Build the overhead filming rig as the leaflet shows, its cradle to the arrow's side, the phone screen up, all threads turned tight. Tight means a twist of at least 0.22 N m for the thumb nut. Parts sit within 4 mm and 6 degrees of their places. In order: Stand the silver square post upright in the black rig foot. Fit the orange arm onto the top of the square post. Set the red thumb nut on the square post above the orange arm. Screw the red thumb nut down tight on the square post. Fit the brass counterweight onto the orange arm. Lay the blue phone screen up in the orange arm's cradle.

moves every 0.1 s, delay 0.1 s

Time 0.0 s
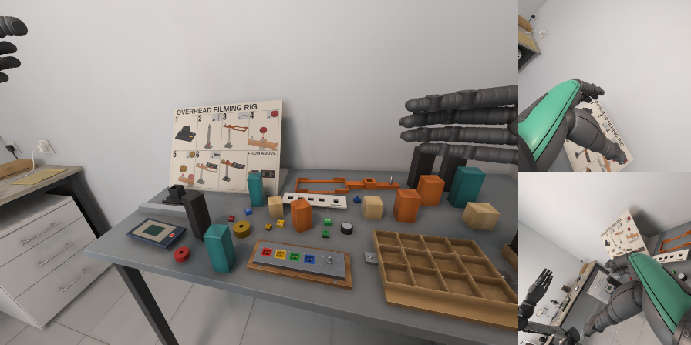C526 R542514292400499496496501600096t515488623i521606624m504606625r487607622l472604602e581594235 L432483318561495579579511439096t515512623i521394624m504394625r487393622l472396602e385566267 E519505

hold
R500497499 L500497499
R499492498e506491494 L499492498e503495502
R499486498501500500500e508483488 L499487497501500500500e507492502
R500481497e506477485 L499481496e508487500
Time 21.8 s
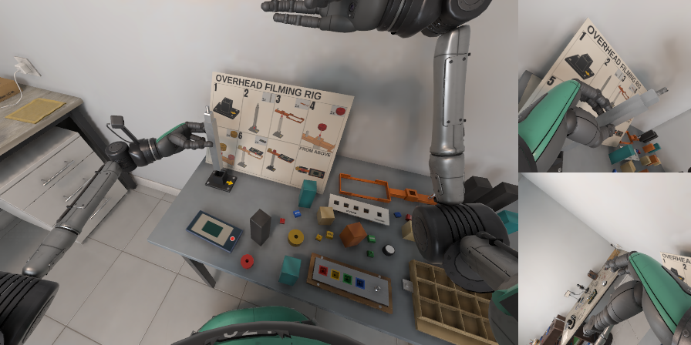C551 R510515339409499458458501591096t515488623i521606624m504606625r487607622l472604602e580581283 L470595354597502478478500403016t514470624i524439625m506438625r490457556l478458551e410589257 E495546

L500499500
hold
Lt505470487
L499504501499501500500
L497511503497501500500
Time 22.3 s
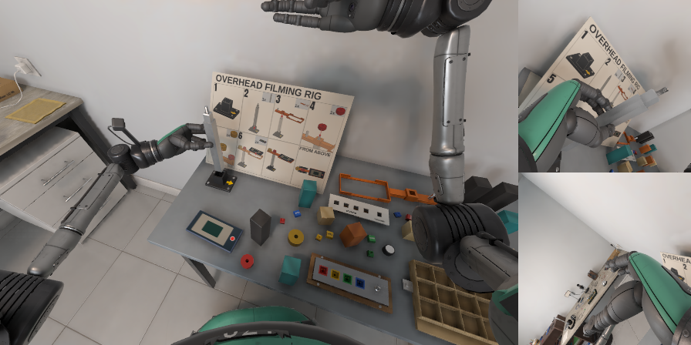C551 R510515339409499458458501591096t515488623i521606624m504606625r487607622l472604602e580581283 L470595354597500477477500403016t514470624i524439625m506438625r490457556l478458551e412589258 E495546

L497512502497501500500
L498508501
L500505500
L500505499
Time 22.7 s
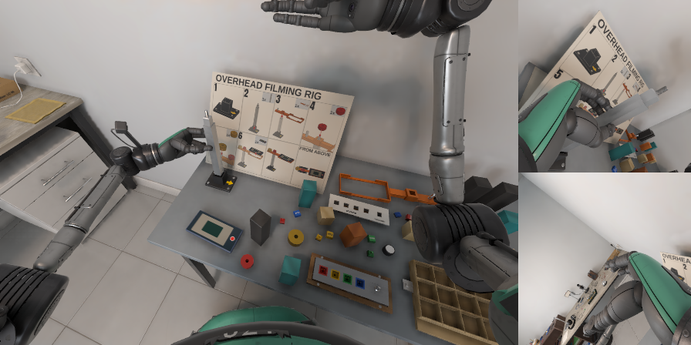C551 R510515339409499458458501591096t515488623i521606624m504606625r487607622l472604602e580581283 L468599355597499476476497403016t515470624i524439625m506438625r490457556l478458551e413589260 E495546

L500509499
L500513500
L500515500
L500515500
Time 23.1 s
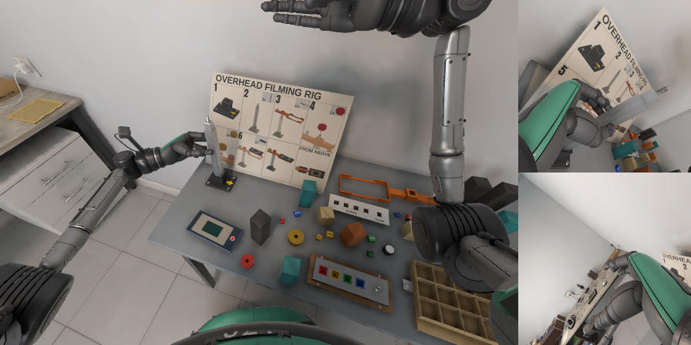C551 R510515339409499458458501591096t515488623i521606624m504606625r487607622l472604602e580581283 L469603355597499476476497403016t515470624i524439625m506438625r490457556l478458551e415589260 E495546

L500513500
L500509499
L500505499
hold
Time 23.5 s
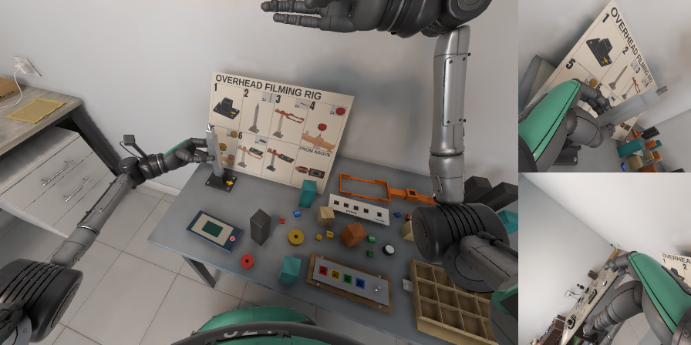C551 R510515339409499458458501591096t515488623i521606624m504606625r487607622l472604602e580581283 L468609355597499476476497403016t515470624i524439625m506438625r490457556l478458551e417590262 E495546

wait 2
Lt503480493i498511496m500510496
Lt501495499i499503499m500502499
Lt500501500i500499500m500499500
L500500500t500501500i500498500m499498500
Lt500501500i500498500m500498500
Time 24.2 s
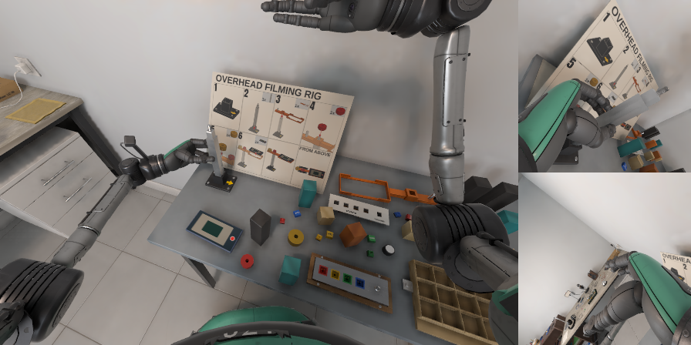C551 R510515339409499458458501591096t515488623i521606624m504606625r487607622l472604602e580581283 L468609355597499476476497403019t515471624i524438626m506437625r490457556l478458551e417590262 E495546

Lt500502500i500498500m500498500
Lt500504500i500497500m500497500
Li500497500
Lt500501500i500497500r500501502l500501501
Lm500499500r500503503l501502503
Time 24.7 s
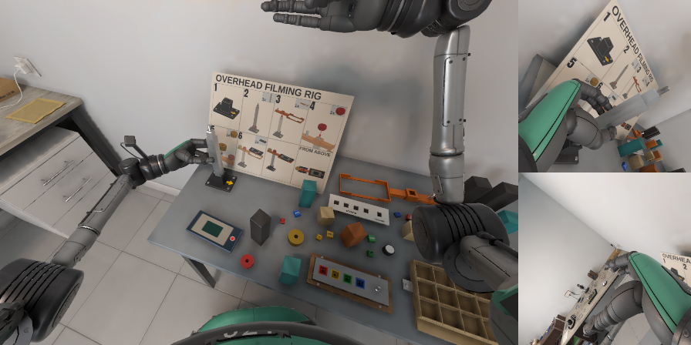C551 R510515339409499458458501591096t515488623i521606624m504606625r487607622l472604602e580581283 L468610355597499476476497403026t515475624i524434626m506433625r490457556l478458551e417590262 E495546

Lr500502506l501502506
Lr500501504l500500504
Lr500500503l500500502
Lr500500502l500500502
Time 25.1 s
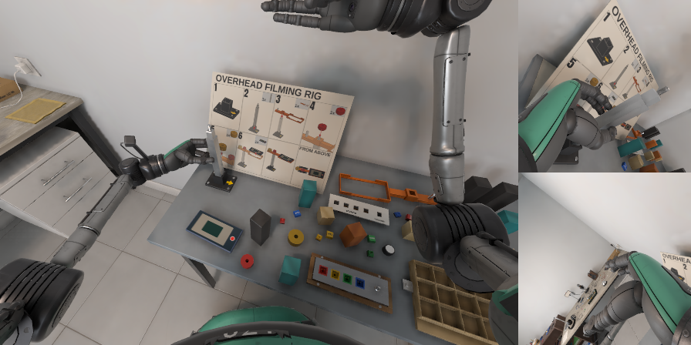C551 R510515339409499458458501591096t515488623i521606624m504606625r487607622l472604602e580581283 L468610355597499476476497403027t515475624i524432626m506433625r490459561l479460556e417590262 E495546

Lr500500502
Lr500500502
Rr500497501 Lr500500502l500500502
Ri501500500m501500500r500476499l501488505 Lr500500502
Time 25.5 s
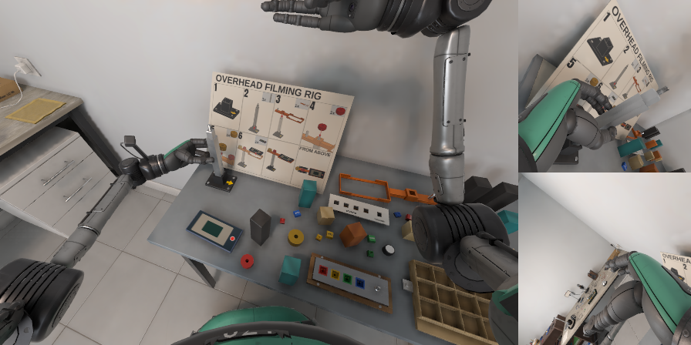C551 R510515339409499458458501591096t515488623i521606624m504606625r487607622l472604602e580581283 L468610355597499476476497403027t515475624i524432626m506433625r490459564l478460558e417590262 E495546

Ri502500500m502500500r501442481l504457504
Rr502440455l507437481
Ri502500500r503461449l506449456
Rr502489464l503477458
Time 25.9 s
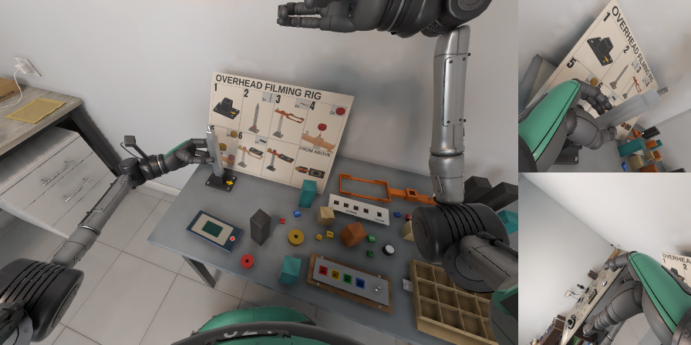C551 R510515339409499458458501591096t515488623i523605624m506606625r488551603l476561605e580581283 L468610355597499476476497403027t515475624i524432626m506433625r490459566l478460559e417590262 E495546

Rl500498475
Rr500500495l500501494
Rl501500498
R503502500500500498500t500504501i500493501m500496500l501501497 L499500500t500504500i499496500m500495500
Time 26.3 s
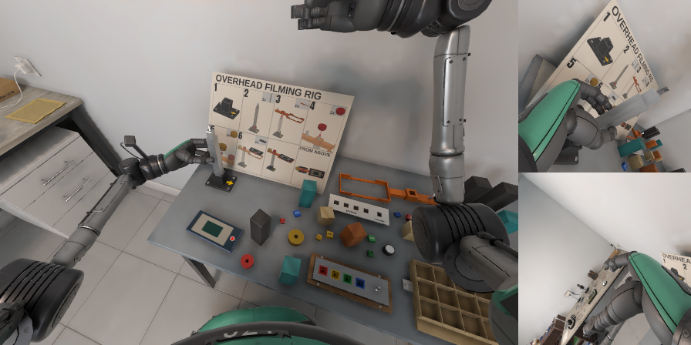C551 R510515339409499458458501591096t515488623i524605624m506606625r490540567l478539562e580581283 L468610355597499476476497403027t515475624i524432626m506433625r490459566l478460559e417590262 E495546

R511508500500499492500t500509501i500488501m500491500 L494500501t500506500i499493500m500493500
R521515500500499486500t500511501i500486501m500488500 L488499503
R532523501500499479500t500513500i500488500m500488500 L481499504501500501500
R538528501500499474500t500512500i500489500m500488500 L476499503502500504500
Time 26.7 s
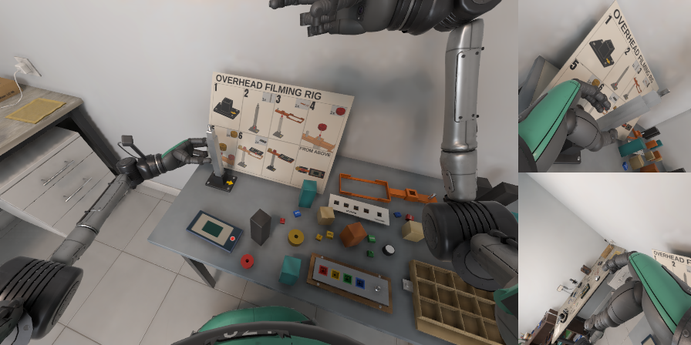C551 R515519339410509457458505590085t515496624i524594626m506598625r490540567l479539560e584579283 L466610355597499476476497403038t515480624i523427626m506426625r490459566l478460559e417589263 E495546

R541531500500499472500t500513500i500489500m500488500 L472498500506499509500e483491499
R542533500500500471500t500513500i500490500m500488500 L471496495510499514500e476493490
R542533500501501471500t500505500i500495500m501494500 L474494489513499519500e471495479
R542534500501501471500t500504500i500497500m501495500 L477493484516499523500
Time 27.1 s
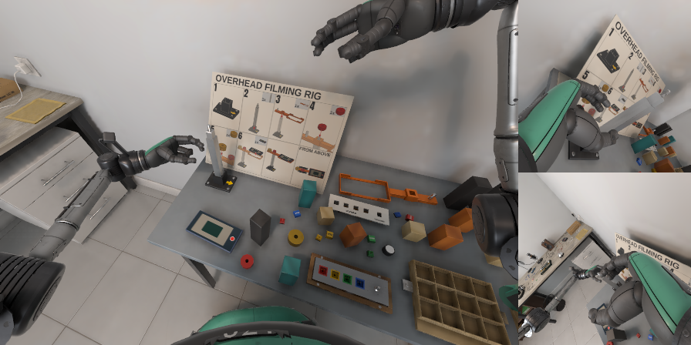C551 R533534340421544457463522590055t515511624i524580626m506583625r490540567l479540560e598569281 L454609355596514478477502403040t515481624i523425626m506426625r490459566l478460559e410585262 E495546

R542535500501501472500t500498500m500499500e527478486 L479493480518499525500
R541536500502502472500t500506499i500496499m500496499r500501499l500500499e528477482 L479493477518500525500
R540536500503503472500t500502500i500499500m500498500l500499500e524481482 L480493475517501525500
R540536500503503473500t500506500i500497500m500497500 L480493475516502526500
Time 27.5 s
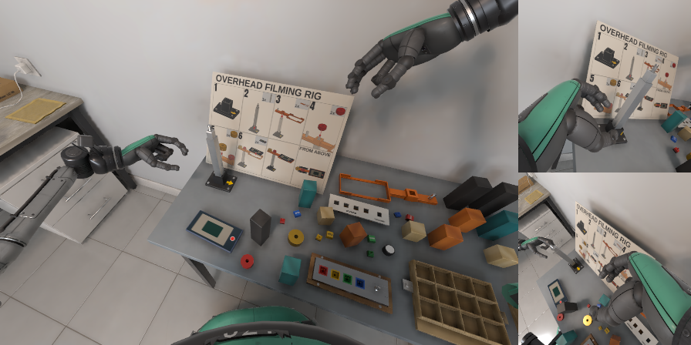C551 R552551340445573460477533591048t515514624i524576625m506579625r490540566l479540559e609560275 L444608348585552487475518405040t515481624i523425626m506426625r490459566l478460559e396582248 E495546

R539537500503504473500t500500501i500502500m500500501 L481494474516502526500
R538538500504504473500i500501500 L482494474516503526500
R538539499505504473500 L484495473515503527500
R538539499506504473500 L484495474515503527500
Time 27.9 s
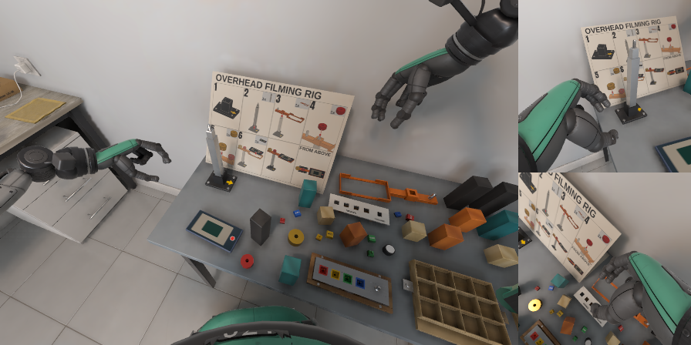C551 R570568340476591466497535594044t515517625i524576625m506577626r490541566l479539560e617555267 L435607337558582502463529412040t515481624i523425626m506426625r490459566l478460559e384573233 E495546

R537540499506505474500 L485495475514504527500e477448475
R535540499506505476500 L486496477513504526500
R531536499506503480500 L493498482511505523500e490461487
R528533499505502484500e505498486 L496500485508504520500e501501480
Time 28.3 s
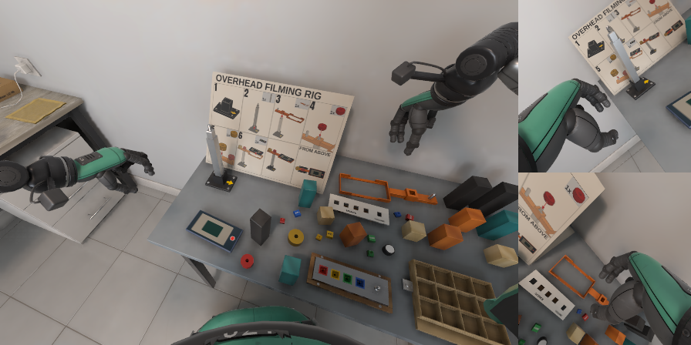C551 R588586341511596474515524596045t515517625i524577625m506577626r490541566l479539560e622551258 L426606327521595521447529420040t515481624i523425626m506426625r490459566l478460559e374550222 E495546

R529535500504502488500e504498488 L493500487507502518500
R532539499503502491500 L492500489506502516500
R534540499502501495500 L494499493504501511500
R532540499501500498500 L497500497502500505500
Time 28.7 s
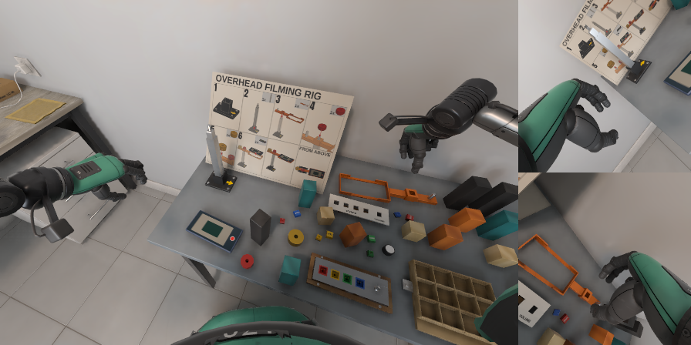C551 R602601341529593479522515596045t515517625i524577625m506577626r490541566l479539560e624549252 L423605322496595532436522427040t515481624i523425626m506426625r490459566l478460559e375552214 E495546

R529537499
R524532499
R519526499
R514520499
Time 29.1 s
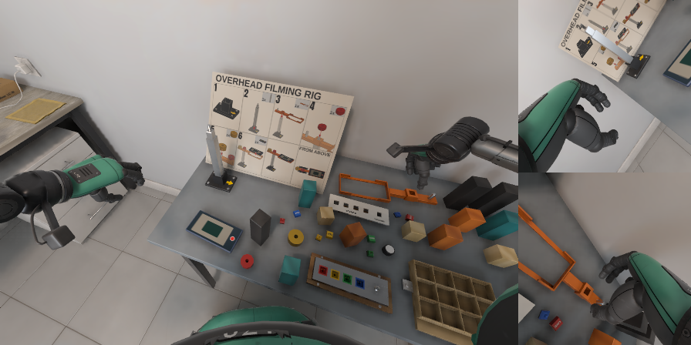C551 R615618340530593479523514596045t515517625i524577625m506577626r490541566l479539560e625548249 L422605321492594534435521427040t515481624i523425626m506426625r490459566l478460559e376554212 E495546

R509512499
R503505500
hold
hold
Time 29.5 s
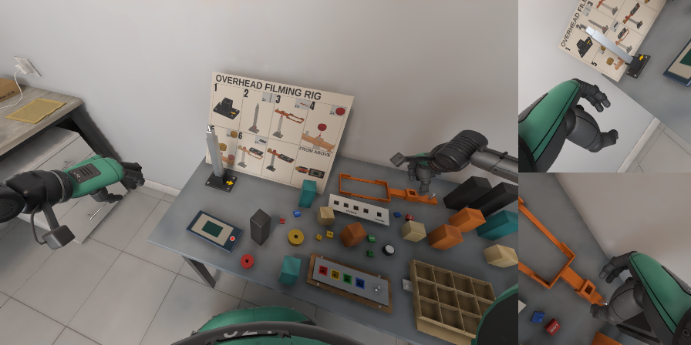C551 R619624340530593479523514596045t515517625i524577625m506577626r490541566l479539560e625549249 L422605321492594533435521427040t515481624i523425626m506426625r490459566l478460559e376554212 E495546

R500499500
hold
hold
hold
R500499500
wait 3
R500506500500501500500
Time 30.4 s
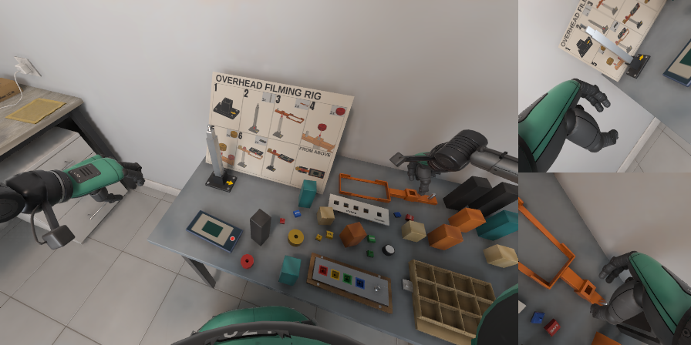C551 R619623340530593480523514596045t515517625i524577625m506577626r490541566l479539560e625549249 L422605321492594533435521427040t515481624i523425626m506426625r490459566l478460559e376554212 E495546

R500513501
R501519501
R501520501
R502518499500501499500
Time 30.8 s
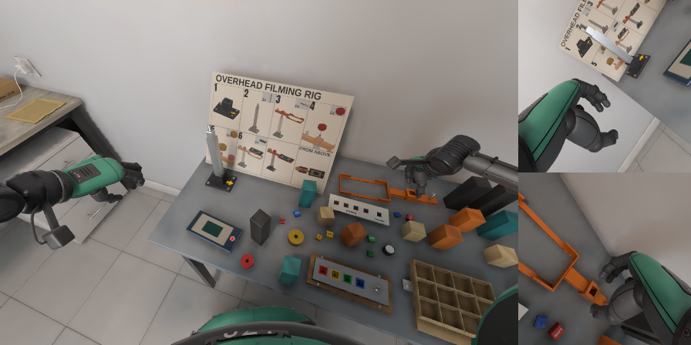C551 R619628341530593479524514596045t515517625i524577625m506577626r490541566l479539560e624553249 L422605321492594533435521427040t515481624i523425626m506426625r490459566l478460559e376554212 E495546

R502515498
R501511498
R501506499
R501503500
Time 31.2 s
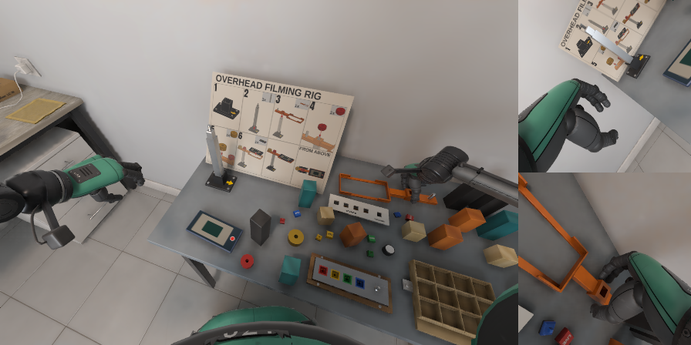C551 R620635340530593479525514596045t515517625i524577625m506577626r490541566l479539560e623557250 L422605321492594533435521427040t515481624i523425626m506426625r490459566l478460559e376554212 E495546

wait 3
Ri500501500
Rt500506499i500495500m500494499
hold
Ri500495500m500494500
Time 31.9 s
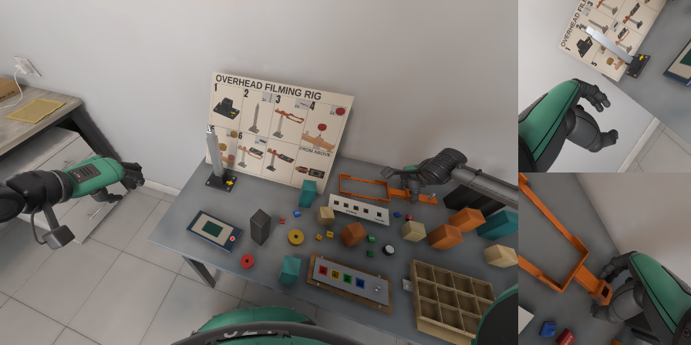C551 R620636340531593479525514596043t515518625i524576625m506576626r490541566l479539560e622558250 L422605321492594533435521427040t515481624i523425626m506426625r490459566l478460559e376554212 E495546

Rt500504500i500495500m500495500
Ri500495500m500495500
Rt500503500i500495500m500495500
Rt500503500i500495500m500495500
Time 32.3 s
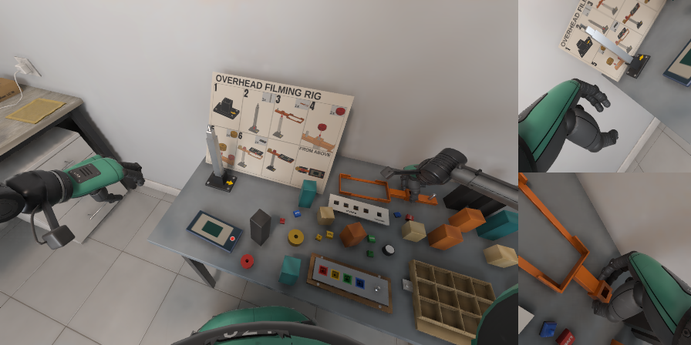C551 R620636340531593479524514596030t515524624i524569626m506569625r490541566l479539560e622558250 L422605321492594533435521427040t515481624i523425626m506426625r490459566l478460559e376554212 E495546

Rt500499500i500499500m500499500
Rt501512498i499494499m500495498r500500499l500501499
Rt502524493i498489497m499490496r500500497l501500498
Rt503533488i498484495m499486494l501500497
Rr500500497l501500497
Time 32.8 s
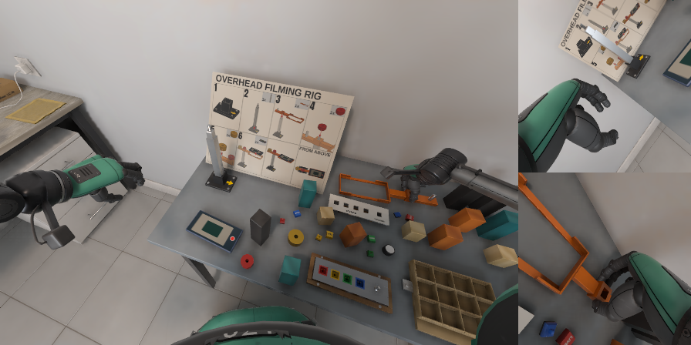C551 R620636340530593479525514596026t516525624i524566626m506566625r490541565l479539559e622558250 L422605321492594533435521427040t515481624i523425626m506426625r490459566l478460559e376554212 E495546

Rt503532488i498482494m499484493r500500497
Rr500500497l500500498
Rr500500497l500500498
Rl500500498
Rr500501497l500501498
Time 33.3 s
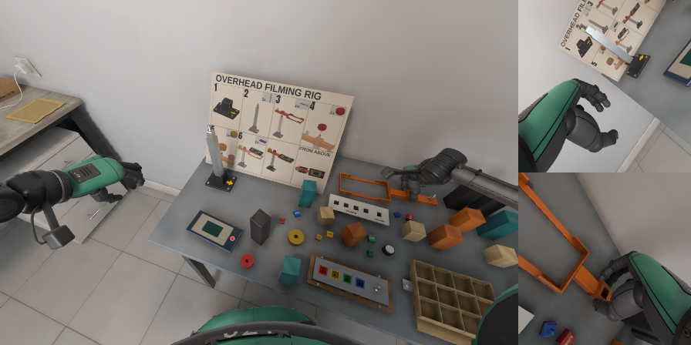C551 R620636340531593479524514596024t515526624i524566626m505565625r490540560l479539554e622558250 L422605321492594533435521427040t515481624i523425626m506426625r490459566l478460559e376554212 E495546

R499496500
R498491501500499500500
R497481502500497501500r499501498l500501498
R494469503499494503500
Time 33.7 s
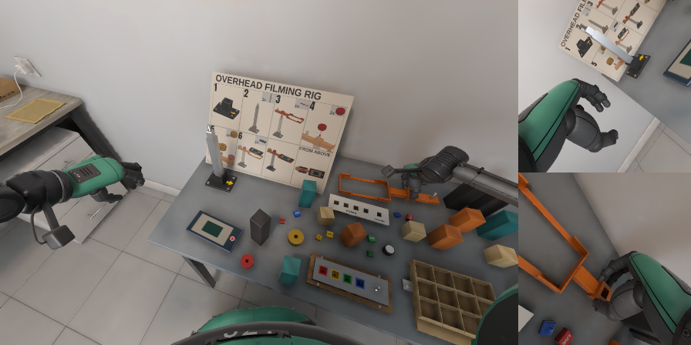C551 R619633340531593479523514596024t515526624i524566626m505565625r490541557l479540553e623557249 L422605321492594533435521427040t515481624i523425626m506426625r490459566l478460559e376554212 E495546

R490458504498490505500
R487449506498485507500t502531488r500502499l500501499
R483446506497481508500
R478445506497478509500
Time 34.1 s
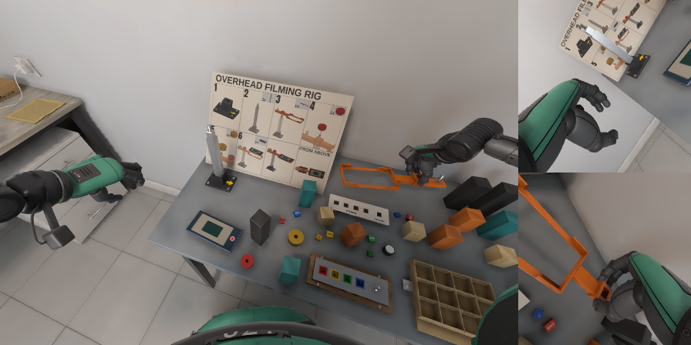C551 R615615342527595482505517598024t515526624i524566626m505565625r490543556l478541551e626545249 L422605321492594533435521427040t515481624i523425626m506426625r490459566l478460559e376554212 E495546

R474446506497477509500
R469449506498476509500
R464453506498474510500
R460457506499473510500
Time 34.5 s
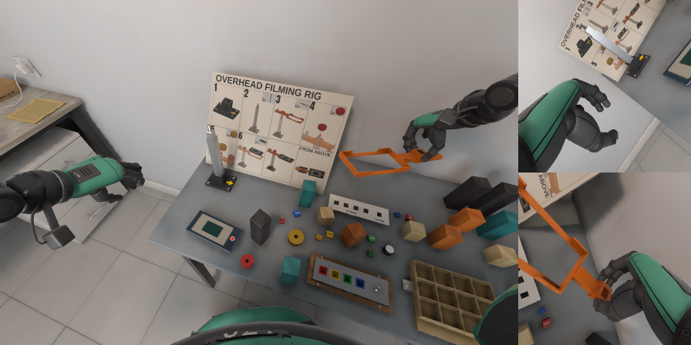C551 R602593345521597487468519593024t515526624i524566626m505565625r490543555l478542550e627538249 L422605321492594533435521427040t515481624i523425626m506426625r490459566l478460559e376554212 E495546

R456461506499473509500
R453465506499473508500
R449470505500473508500
R447475504501473508500
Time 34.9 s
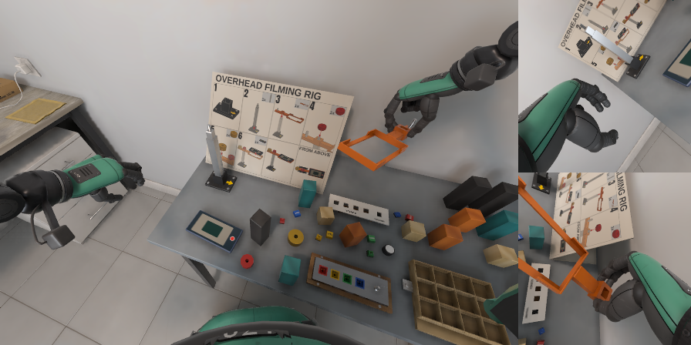C551 R583577347513599493432514572024t515526624i524566626m505565625r490543555l478542550e622550258 L422605321492594533435521427040t515481624i523425626m506426625r490459566l478460559e376554212 E495546

R445480504501473508500
R444483504502472507500
R443487503503473506500
R443490502503473506500
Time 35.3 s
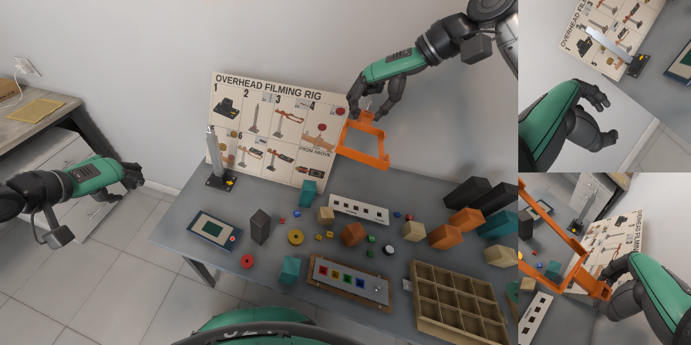C551 R558568349504600499407504538024t515526624i524566626m505565625r490543555l478542550e611558274 L422605321492594533435521427040t515481624i523425626m506426625r490459566l478460559e376554212 E495546

R443493502503473505500
R442495503504473505500
R442498503505473505500
R442500502505473504500
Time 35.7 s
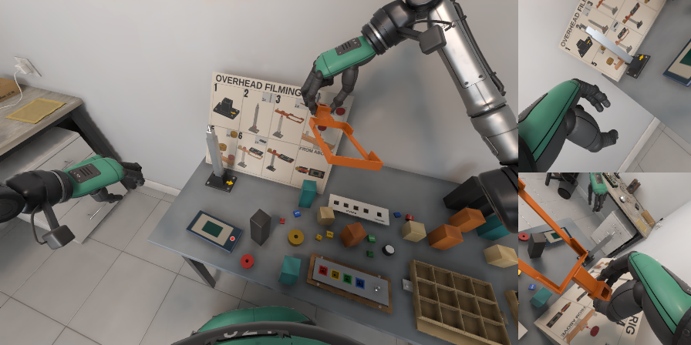C551 R533566351496600505400496497024t515526624i524566626m505565625r490543555l478542550e596560288 L422605321492594533435521427040t515481624i523425626m506426625r490459566l478460559e376554212 E495546

R442502501506473504500e460495523
R442503501507472504500
R443505502508471503500
R443506502509471503500
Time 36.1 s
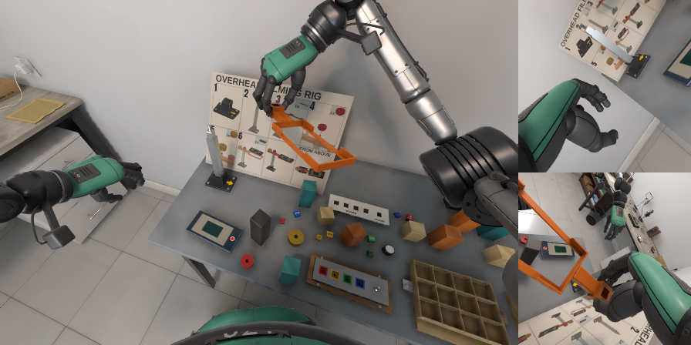C551 R507567352487599511411493456024t515526624i524566626m505565625r490543555l478542550e578558299 L422605321492594533435521427040t515481624i523425626m506426625r490459566l478460559e376554212 E495546

R445506501510470502500
R448507501510470502500e456474511
R453507501511471501500e460468509
R460506502511473501500e459471504
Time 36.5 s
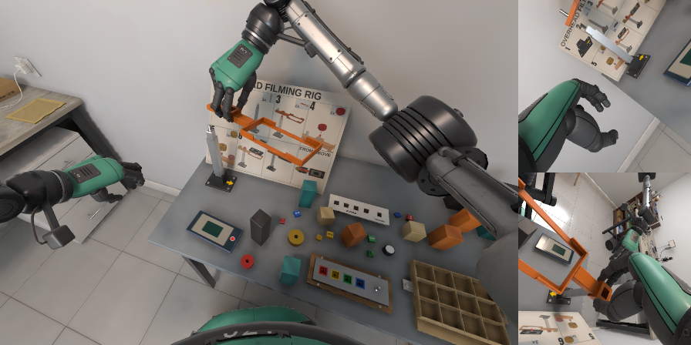C551 R483571353478596517439500421024t515526624i524566626m505565625r490543555l478542550e557551305 L422605321492594533435521427040t515481624i523425626m506426625r490459566l478460559e376554212 E495546

R468505502510476501500e460476499
R476503502508481501500e467480496
R485501501506488500500e480485497
hold
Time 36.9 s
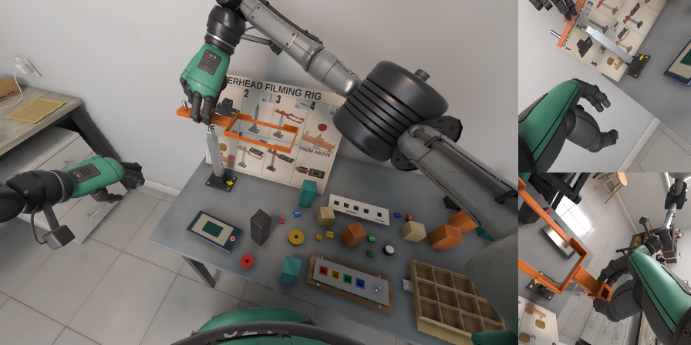C551 R470573354471593521468511406024t515526624i524566626m505565625r490543555l478542550e540539305 L422605321492594533435521427040t515481624i523425626m506426625r490459566l478460559e376554212 E495546

R500499500
hold
R501500500500500500500
hold
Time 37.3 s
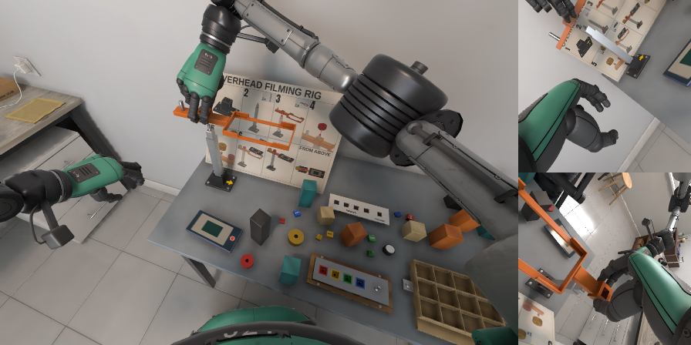C551 R469573354471593522470513406024t515526624i524566626m505565625r490543555l478542550e538538305 L422605321492594533435521427040t515481624i523425626m506426625r490459566l478460559e376554212 E495546

hold
hold
R502504499499501499500
R505510498497503498500
R504516498498502498500e505503501
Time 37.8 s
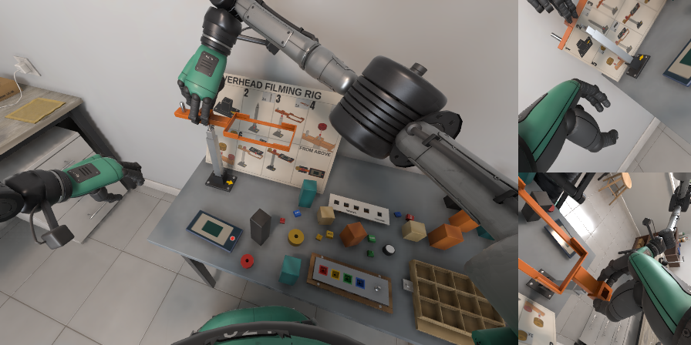C551 R470574353472594521469512406024t515526624i524566626m505565625r490543555l478542550e538538305 L422605321492594533435521427040t515481624i523425626m506426625r490459566l478460559e376554212 E495546

R502518499e505501501
R501515500e503502500
R500511499e501503501
R500510499e501503501
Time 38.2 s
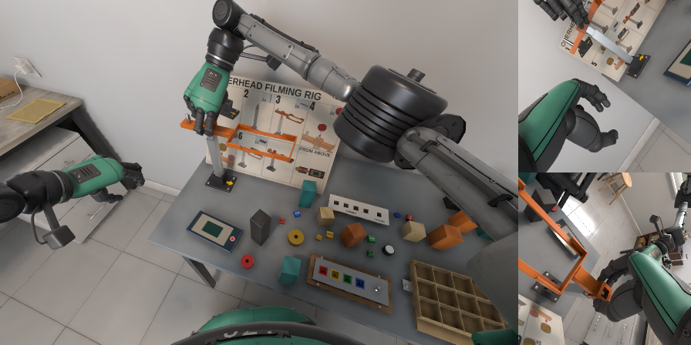C551 R470582353474594521468512406024t515526624i524566626m505565625r490543555l478542550e540540305 L422606321492594533435521427040t515481624i523425626m506426625r490459566l478460559e376554212 E495546

R500511500
R500509500
R500507499
R500503499
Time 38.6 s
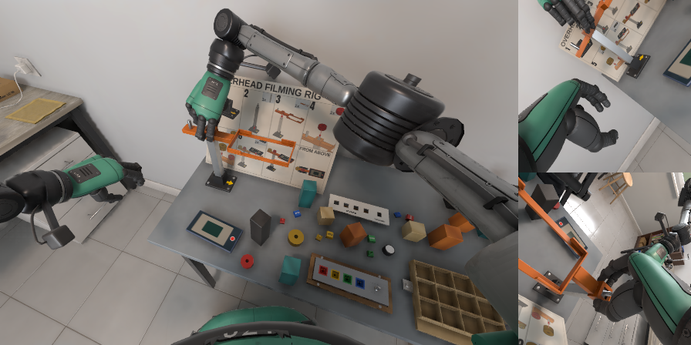C551 R470586353474594521468512406024t515526624i524566626m505565625r490543555l478542550e540542305 L422605321492594533435521427040t515481624i523425626m506426625r490459566l478460559e376554212 E495546

R501501500
hold
Ri498482493m501485494
Rt502524493i498486496m500488496
Rt501508498i499495499m500496499
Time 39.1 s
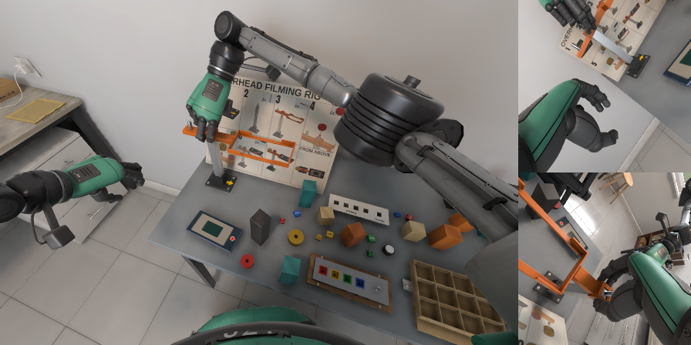C551 R470586353473594521468512406024t515526624i524566626m506565625r490543555l478542550e541542305 L422605321492594533435521427040t515481624i523425626m506426625r490459566l478460559e376554212 E495546

Rt501500500i500501500m499500500
Rt500499500i500502500m499501500
Rt500499500i500503500m499502500
R500500500t500499500i500503500m499503500
